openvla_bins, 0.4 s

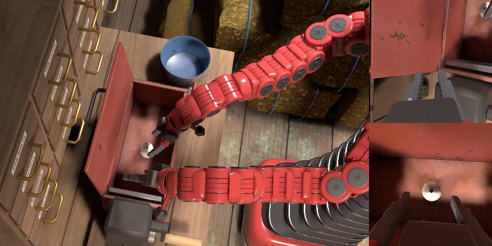R -98 64 1677, -50 42 76, 14 -82 55, 70. L -138 146 1404, -66 2 75, 73 26 64, 25. Camera 1666, 9 -43 -90

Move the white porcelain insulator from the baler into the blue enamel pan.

113 142 153 129 127 129 222 128 128 128 128 128 128 79
